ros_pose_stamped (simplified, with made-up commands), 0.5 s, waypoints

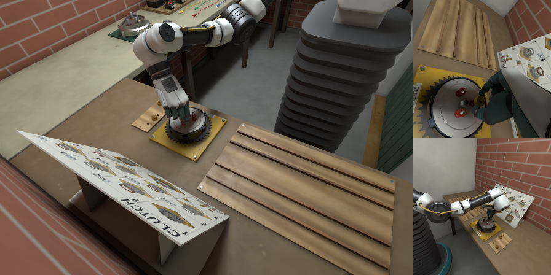R 553 -365 85, -1 0 -100, 44 90 0, 12, tips 15 28 125, 15 66 126, 7 43 69, -10 41 62, -22 40 57. Base. Camera 917 -17 558, -53 -38 -76, -52 85 -6
pose: {position: {x: 0.5525, y: -0.3654, z: 0.0850}, orientation: {x: -0.224, y: -0.975, z: 0.001, w: 0.003}}
gripper: {position: 0.0120}
thumb: {thumb_x: 0.0154, thumb_y: 0.0277, thumb_z: 0.1246}
index: {index_x: 0.0151, index_y: 0.0661, index_z: 0.1256}
middle: {middle_x: 0.0068, middle_y: 0.0434, middle_z: 0.0693}
ring: {ring_x: -0.0100, ring_y: 0.0407, ring_z: 0.0618}
little: {little_x: -0.0216, little_y: 0.0397, little_z: 0.0566}
base: {forward: 0.0000, left: 0.0000, turn_left: 0.000}

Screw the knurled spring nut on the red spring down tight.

pose: {position: {x: 0.5523, y: -0.3658, z: 0.0860}, orientation: {x: -0.089, y: -0.996, z: 0.001, w: 0.003}}
gripper: {position: 0.0125}
thumb: {thumb_x: 0.0146, thumb_y: 0.0271, thumb_z: 0.1244}
index: {index_x: 0.0151, index_y: 0.0658, index_z: 0.1256}
middle: {middle_x: 0.0058, middle_y: 0.0435, middle_z: 0.0740}
ring: {ring_x: -0.0101, ring_y: 0.0399, ring_z: 0.0654}
little: {little_x: -0.0215, little_y: 0.0395, little_z: 0.0594}
base: {forward: 0.0000, left: -0.0001, turn_left: 0.000}
